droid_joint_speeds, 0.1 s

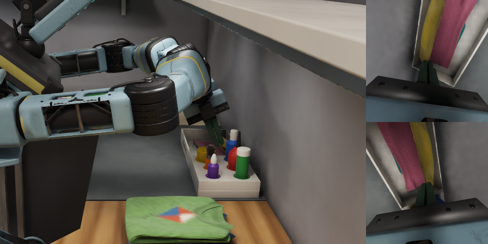R joints 138 24 -89 92 75 -89 -14, 635 -100 847, 41 -7 -91, 90 -13 42, 2. L joints 135 17 -85 84 74 -84 -31, 656 41 848, 43 -5 -90, -89 12 -43, 2. Torso joints 218. Base. Camera 241 -1248 1239, 24 93 -28, 97 -24 5

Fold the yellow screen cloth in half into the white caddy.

[-0.09, 0.06, -0.06, 0.22, 0.16, 0.03, 0.18, 0.98, -0.08, 0.12, -0.08, 0.27, 0.14, -0.03, 0.13, 0.98, 0.000, 0.000, 0.000, 0.00]
